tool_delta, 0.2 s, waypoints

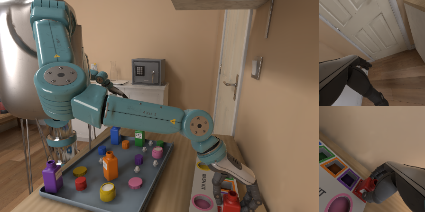R 183 347 368, 0 100 0, 97 0 -26, 38, tips 15 19 124, 21 72 125, 4 72 125. L -276 375 1274, 0 100 0, -93 0 -38, 96, tips 15 12 123, 21 -106 124, 4 -106 125. Base. Camera 419, 1 28 96, 100 -2 0

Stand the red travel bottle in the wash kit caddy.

R499500480500500500516t500492500i500510500m500510500 L500500500 B500500500
